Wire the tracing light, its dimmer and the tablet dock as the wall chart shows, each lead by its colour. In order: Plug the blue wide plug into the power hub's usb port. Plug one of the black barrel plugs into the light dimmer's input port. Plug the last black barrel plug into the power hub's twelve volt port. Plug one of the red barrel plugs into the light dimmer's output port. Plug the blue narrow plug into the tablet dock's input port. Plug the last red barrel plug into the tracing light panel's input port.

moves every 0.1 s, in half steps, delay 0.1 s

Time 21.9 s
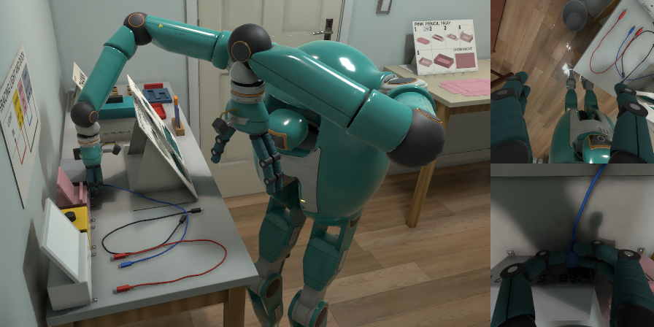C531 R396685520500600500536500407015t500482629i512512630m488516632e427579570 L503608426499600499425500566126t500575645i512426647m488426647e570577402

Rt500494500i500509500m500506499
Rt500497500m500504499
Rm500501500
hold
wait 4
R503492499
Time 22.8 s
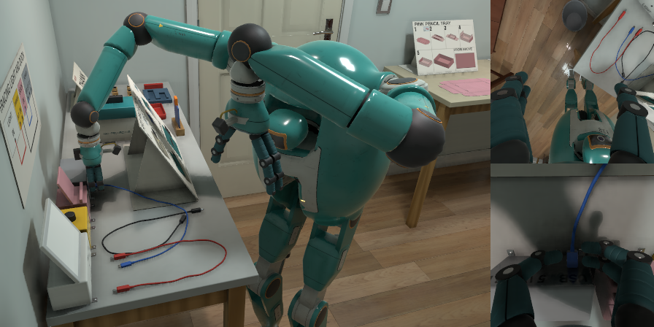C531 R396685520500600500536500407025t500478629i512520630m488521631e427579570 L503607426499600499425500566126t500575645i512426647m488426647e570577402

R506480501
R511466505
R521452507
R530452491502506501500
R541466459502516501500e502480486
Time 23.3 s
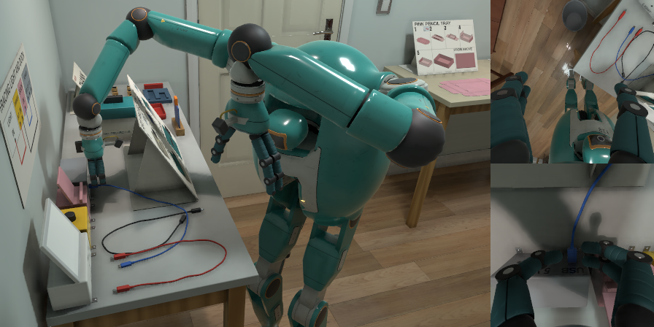C531 R399677521500600500535500406025t500478629i512520630m488521631e429574575 L503607426499600499425500566126t500575645i512426647m488426647e570577402

R544486434501530498500e494488454
R537504424501546498500e491496435
R532510425500554500500e491500429
R532510431500556500500
R533508442501556498500
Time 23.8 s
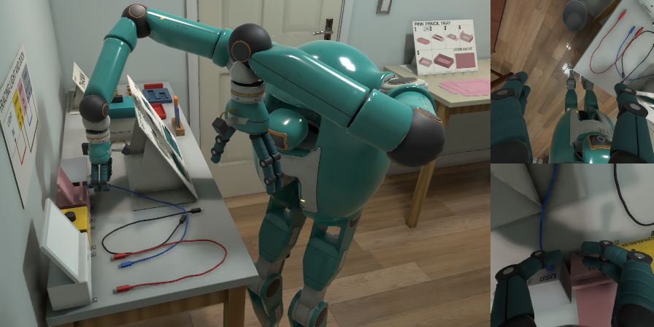C531 R410675502500600500498500400025t500478629i512520630m488521631e427572559 L503608426499600500425500566126t500575645i512426647m488426647e570578402

R538502447500558500500
R542498453500558500500
R546496459500556500500e507486459
R548494464500556500500e508484462
R548492468500556500500e509482469
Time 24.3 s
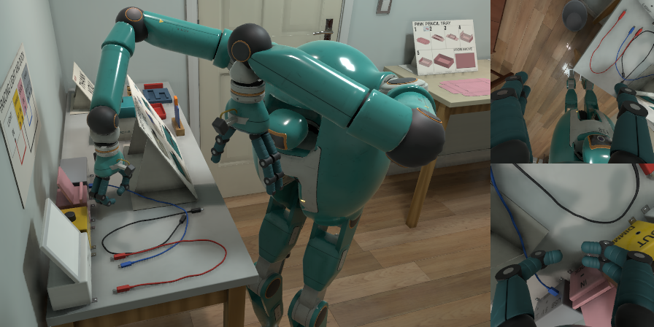C531 R422675488500600500443500418025t500478629i512520630m488521631e428570547 L503608426499600499425500566126t500575645i512426647m488426647e570577402

R550492474500558500500e506492476
R553492479500558500500e504498486
R557496488501556498500e504496485
R560494493500556500500e508486482
R562498503500556500500e509480484
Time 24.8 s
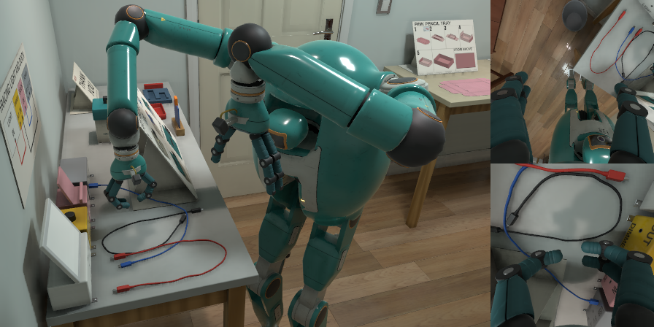C531 R436673483500600500411500454025t500478629i512520630m488521631e430568541 L503607426499600499425500566126t500575645i512426647m488426647e570577402

R565500510500558500500
R569500516500558500500
R573502523500558500500e499502497
R570508524500552500500e495512496
R562518522500544500500e501512483
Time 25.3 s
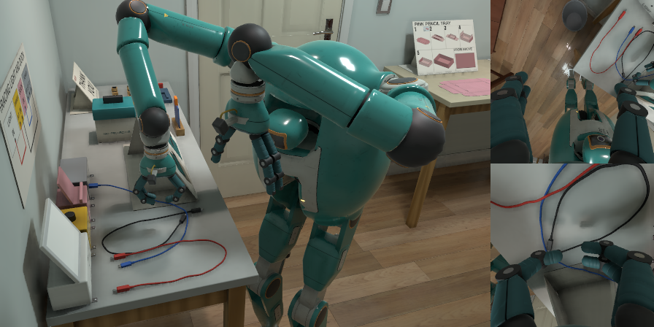C531 R456674487500600500401500510025t500478629i512520630m488521631e431566538 L504608426500600500425500566126t500575645i512426647m488426647e570578402

R548522514500532500500e503510477
R527526507501516498500e499514482
R511526505501506498500e497516486
R502514501
hold
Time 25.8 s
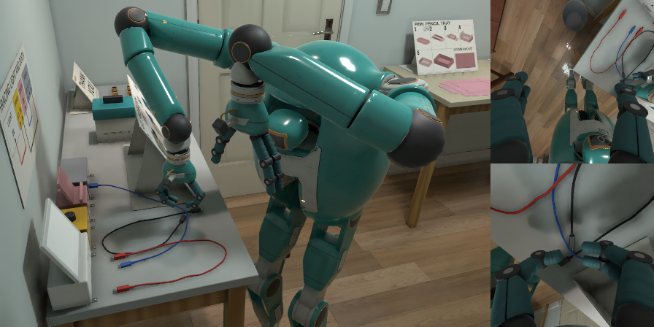C531 R464679490500600500403500526025t500478629i512520630m488521631e431569534 L503608426500600500425500566126t500575645i512426647m488426647e570577402

hold
R500502500
hold
hold
R499510497t500502500i500499500m500499499
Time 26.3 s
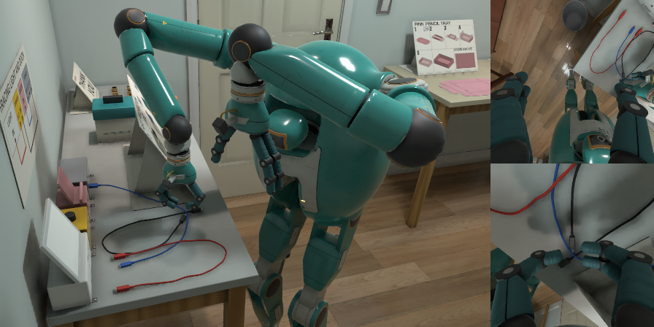C531 R464680489500600500403501525025t500478629i512520630m488521631e431569534 L503608426499600499425500566126t500575645i512426647m488426647e570577402

R496520494t500505498i500497499m500496498
R495532491500498500500t500502500i500499500m500498500
R494540489500496500500t500505498i500497499m500496499
R497540492t500507497i500494498m500494498
R498536495500498500500t500499500i500499500m500499500
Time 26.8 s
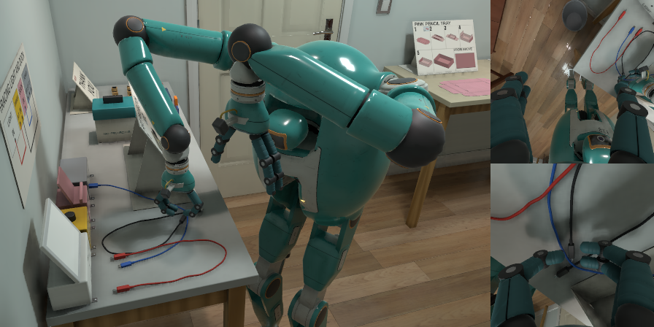C531 R463687487501600500403501523018t500482628i512518630m488518630e431576529 L503608426499600499425500566126t500575645i512426647m488426647e570577402

R499526497t500501500i500497500m500498500e494532498
R498518499t500496503i500503502m500503502e493528506
R498510499i500502501e496516505
R498502499499500502500m500502501
Rt500498501
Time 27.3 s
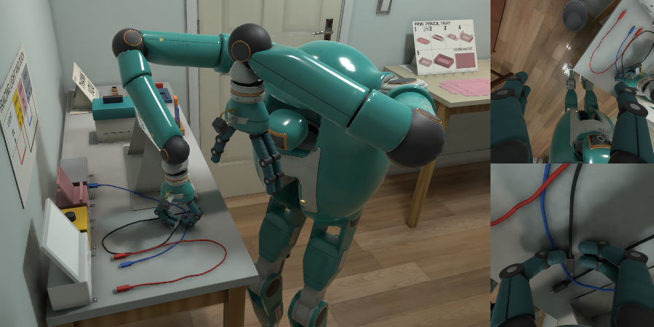C531 R462693487501600500403501523017t500483629i512517630m488517631e430581530 L503607426499600499425500566126t500575645i512426647m488426647e570577402

Rt500498501
hold
Rt500498502
R502502501t500498502
R503502503
R504502506t500497502
R502502510
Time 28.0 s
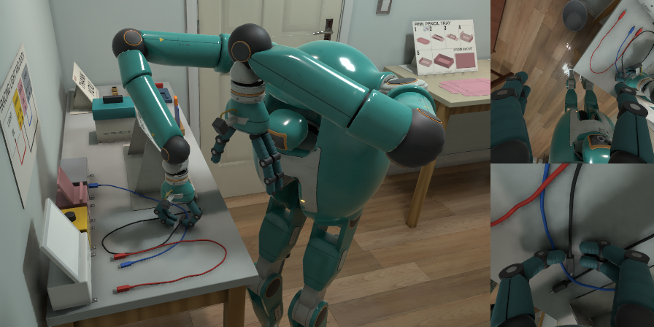C531 R462693487500600500403500523019t500482629i512517630m488518631e429581530 L503608426499600500425500566126t500575645i512426647m488426647e570577402

R502502510
R502504510
R502504510t500504501i500496500m500496500
Rt500505500i500495500m500495500
R500502504t500505500m500495500
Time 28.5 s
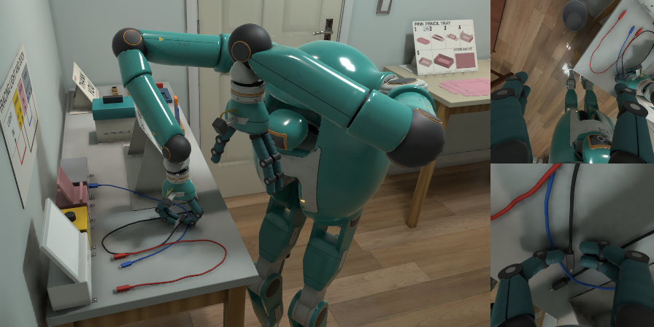C531 R463692489500600499403500523017t500482630i512516631m488516631e429581531 L504608426499600500425500566126t500575645i512426647m488426647e570577402

Rt500504500i500495500m500495500
Rt500503500i500495500m500495500
R499502502t500503500i500495500m500495500
Rt500501500i500495500m500498500
Rt500502499i500498499m500498499
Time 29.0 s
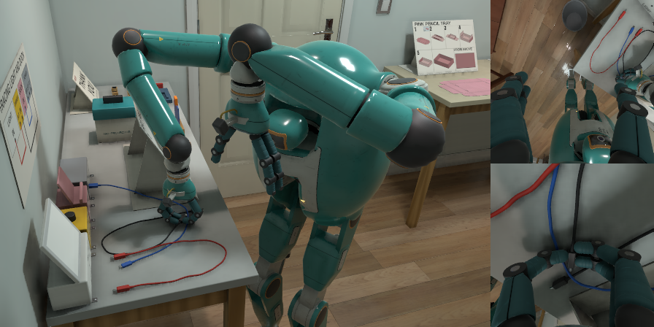C531 R463692489500600500403500523007t500486630i512510631m488510631e429581531 L504607426499600499425500566126t500575645i512426647m488426647e570577402

Rt500508495i500494496m500493496
Rt500513492i500490494m500489494
Rt500514491i500489493m500488493
hold
Rm500488493
